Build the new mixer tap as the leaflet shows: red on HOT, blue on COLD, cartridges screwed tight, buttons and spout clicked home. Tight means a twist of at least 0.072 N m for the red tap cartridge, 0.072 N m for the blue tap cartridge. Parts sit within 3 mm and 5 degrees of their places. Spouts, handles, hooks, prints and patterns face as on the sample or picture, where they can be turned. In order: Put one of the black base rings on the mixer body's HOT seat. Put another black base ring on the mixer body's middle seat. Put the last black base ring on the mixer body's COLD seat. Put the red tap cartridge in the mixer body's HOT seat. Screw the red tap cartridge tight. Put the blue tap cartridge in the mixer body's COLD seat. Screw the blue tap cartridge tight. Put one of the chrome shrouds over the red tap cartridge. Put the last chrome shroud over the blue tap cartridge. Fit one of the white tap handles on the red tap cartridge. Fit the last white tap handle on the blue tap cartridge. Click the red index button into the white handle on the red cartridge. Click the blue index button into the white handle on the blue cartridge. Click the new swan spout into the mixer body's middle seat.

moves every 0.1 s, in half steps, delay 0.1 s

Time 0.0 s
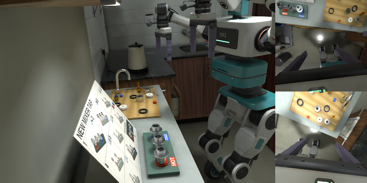C522 R530577567500600500467500595128e544522640 L565558495500600500468500595128e612504438

hold
R496500507 L501506490500504500500
R490500518 L501514474500508500500
R485500526 L503526452500514500500
R482500532 L504538432500522500500
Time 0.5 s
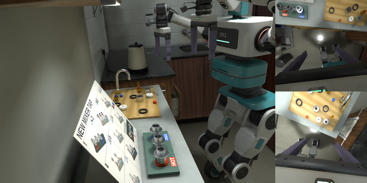C522 R528577570500600500467500595128e545523642 L565561491500600500472500596128e613506436

R485500529 L506546417500528500500
R488500519 L504550410500530500500e544548453
R492500512 L504550408500530500500
R495500509 L505550406499530502500
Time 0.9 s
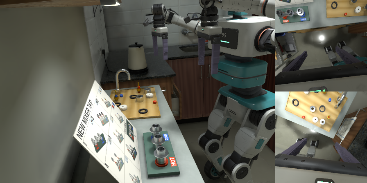C522 R525577575500600500467500595128e546525646 L566571473500600501493499600128e621516426

R498500506 L506548412497528500500
L505542425498526499500
L503532442498520499500
L502522459499514502500
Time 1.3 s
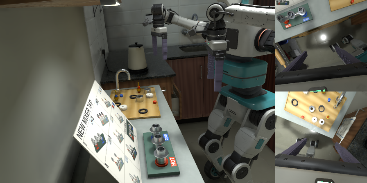C522 R525577576500600500467500595128e547525647 L567580456500600501512499599128e631527418

L500514476499508502500
L501508487
L501504493498502499500
L500500497
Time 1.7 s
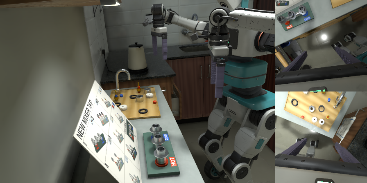C522 R525577576500600500467500595128e547525647 L568584450500600500519500598128e634531417

hold
hold
hold
B500500496
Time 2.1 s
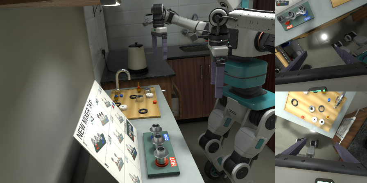C522 R525577576500600500467500595128e547525647 L568584449500600500519500598128e634531417

B500500485
B500500471
R500500503 L499500502 B500500457
L497500503 B500500445
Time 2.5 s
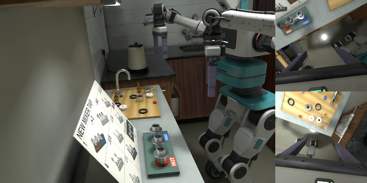C522 R527577583500600500473500596128e551525651 L561584454500600500525500597128e628531417

R500500503 B500500436
B500500431
B500500429
L500500500 B500500430
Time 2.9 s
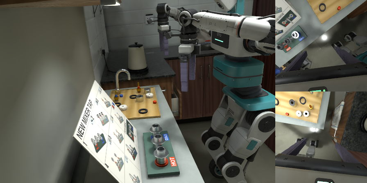C522 R535577605500600500493500600128e572525666 L543584472501600500544500590128e602530422

B500500434
B500500440
B500500450
B500500463
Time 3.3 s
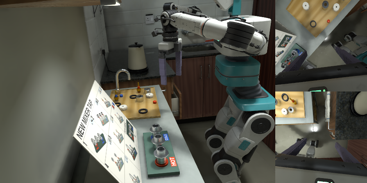C522 R546577623500600500511500599128e596525677 L531584490501600500559500581128e576530432

L501500498502500501500 B500500477
R498500499 B501500490
R497500497 L501500496 B509500498
B523500501
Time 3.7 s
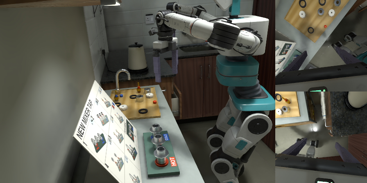C522 R552577630500600500519500598128e606525680 L526584499500600500566500576128e567531437

B539500500
B549500499
L496502502 B551500498
B547500498
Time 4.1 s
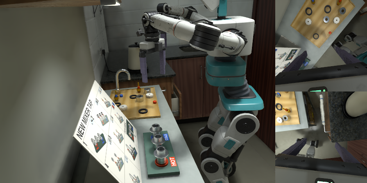C522 R534577633500600500519500598128e591525683 L508584502500600500566500576128e553531440

B537500499
R503498500 B522500500
hold
hold
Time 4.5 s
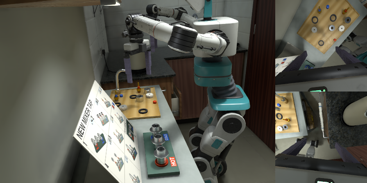C522 R520578636501600500519500598128e575525686 L494584505500600500566500575128e536531443

hold
hold
hold
hold
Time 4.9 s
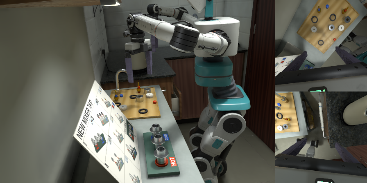C522 R521577636500600500519500598128e576525686 L495584505500600500566500575128e536531443

hold
L500516500500502500460
L500536500500502500460
L499560502500504500460
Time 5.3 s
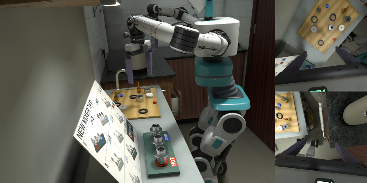C522 R521577636500600500519500598128e576525686 L495586505500600500566500575128e536531443

L497578500500504500500
L497592500500506500460
L497596500500506500467e497524497
L499596502500506500500
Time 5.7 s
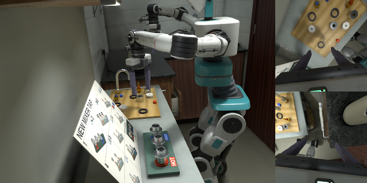C522 R521577636500600500519500598128e576525686 L495604505501600500569500572088e535537442

L499588502
L500568500502504501500
L498548499
L500530500
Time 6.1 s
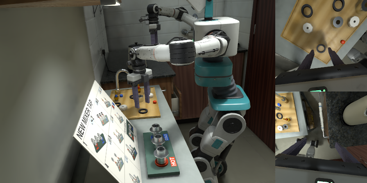C522 R521577636500600500519500598128e576525686 L494620505501600500571500570063e534542442

L499516502
L500506500499502502500
hold
L500500500500500500500
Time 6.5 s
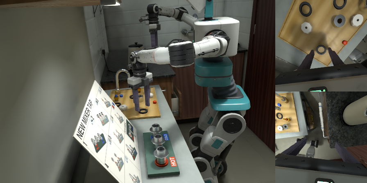C522 R521577636500600500519500598128e576525686 L494625505500600500572500569063e534544443

hold
hold
L500510500
L500522500
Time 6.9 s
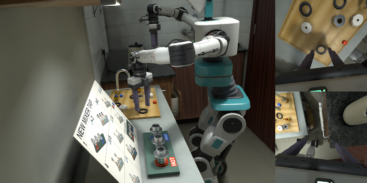C522 R521577636500600500519500598128e576525686 L494625505500600500572500569063e534544443

L500524500
L500518500
hold
hold
